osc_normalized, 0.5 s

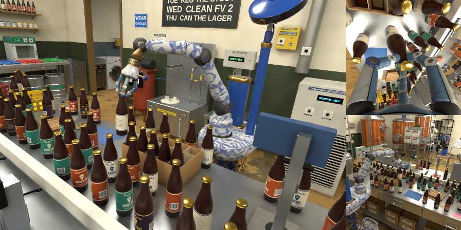R 546 -327 345, 35 -13 -93, 87 -34 37, 22, tips 0 -17 145, 16 8 146, -20 10 146. Base. Camera 1250 480 632, -77 -54 -34, -59 80 5

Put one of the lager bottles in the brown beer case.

[-0.351, 0.462, 0.154, -0.020, -0.121, 0.487, 0.90, 0.000, 0.000, 0.000, -0.006, 0.004, -0.007, 0.001, 0.007, 0.000, 0.000, 0.000, 0.000]
